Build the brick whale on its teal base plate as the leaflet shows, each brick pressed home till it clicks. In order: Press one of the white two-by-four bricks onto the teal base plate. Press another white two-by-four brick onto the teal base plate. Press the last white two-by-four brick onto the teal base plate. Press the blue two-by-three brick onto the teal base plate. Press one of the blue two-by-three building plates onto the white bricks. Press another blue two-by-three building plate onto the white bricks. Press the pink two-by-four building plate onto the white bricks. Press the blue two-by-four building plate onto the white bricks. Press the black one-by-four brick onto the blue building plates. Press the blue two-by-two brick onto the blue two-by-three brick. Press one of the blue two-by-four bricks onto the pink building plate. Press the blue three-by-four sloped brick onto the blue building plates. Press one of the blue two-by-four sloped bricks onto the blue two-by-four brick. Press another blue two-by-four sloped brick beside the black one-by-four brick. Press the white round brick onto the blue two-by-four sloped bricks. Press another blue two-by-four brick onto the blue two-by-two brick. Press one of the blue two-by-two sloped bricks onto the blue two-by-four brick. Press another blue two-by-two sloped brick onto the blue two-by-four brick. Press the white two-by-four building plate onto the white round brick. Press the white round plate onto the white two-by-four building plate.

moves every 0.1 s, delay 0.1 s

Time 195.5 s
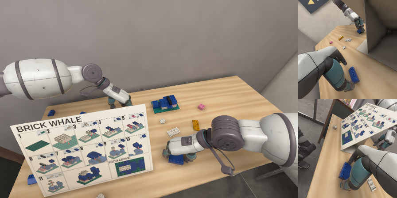C546 R528639299500600500402500519045t521512653i521602654m509554593e654547256 L463631357500600501401499512046t521488653i521396654m509445593e350549298 E511546

Rt500504500i500495500
Rt500504500i500495500
Rt501505500i501495500m500500499
Rt501516498i502485498m500500496
Rt502526496i504475495
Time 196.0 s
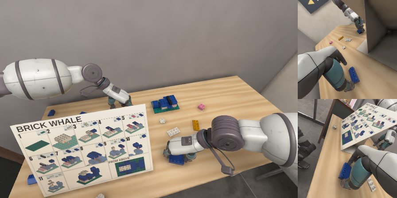C546 R528639299500600500402500519039t521516653i521597655m509554593e654547257 L463631357500600501401499512046t521488653i521396654m509445593e350549298 E511546

R500499500t502528495i504473494m500500496
R500492500t502530495i504471494m500500496
R500482501m500500496
R499469505500497500500m500500496
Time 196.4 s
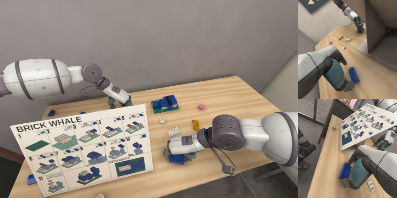C546 R528636299500600500402500519037t521518653i522595654m509555587e654546256 L463631357500600501401499512046t521488653i521396654m509445593e350549298 E511546

R498461512500492500500m500500496e498476508
R497464523500484500500
R497474534499476500500m500500496
R495487544499470500500
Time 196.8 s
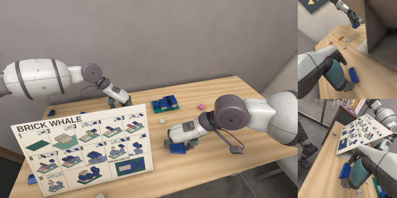C546 R528622306500600501400500502037t521518653i522595654m509555582e653538260 L463631357499600501401499512046t521488653i521396654m509445593e350549299 E511546

R494496550499466500500
R493500551499464500500m500501498e460510554
R493501550500464500500e454508554
R493501550501464500500e450507552
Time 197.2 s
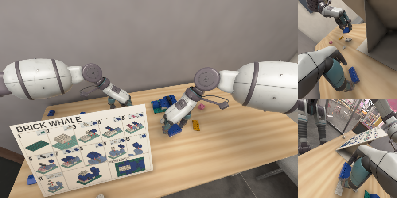C546 R526619323499600500409500459037t521518653i522595654m509555580e640540279 L463631357499600501401499512046t521488653i521396654m509445593e350549298 E511546

R494501551501464499500e446505550
R494501551500464499500e442502548
R493501551500464499500e439500544
R493501549501464499500e438499539
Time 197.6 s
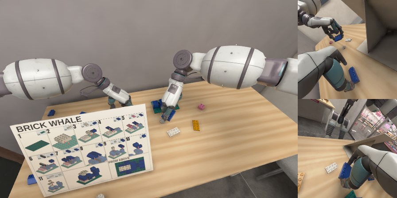C546 R523619347498600499448498415037t521518653i522595654m509556579e618542299 L463631357499600501401499512046t521488653i521396654m509445593e350549298 E511546

R494501548502465498500e437497534
R495501543502469498500e442496528
R496501538501473498500e448496522
R497502532501477498500
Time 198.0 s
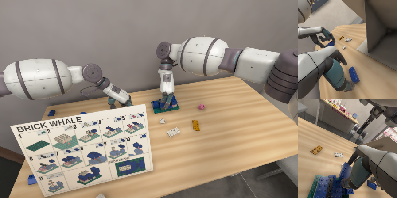C546 R521619365497600499489499401037t521518653i522595654m509556579e593542314 L463632357499600501401499512046t521488653i521396654m509445593e350549299 E511546

R497503526502481498500
R498510519502486498500
R499517513501491499500t504530494
R500518507501495499500
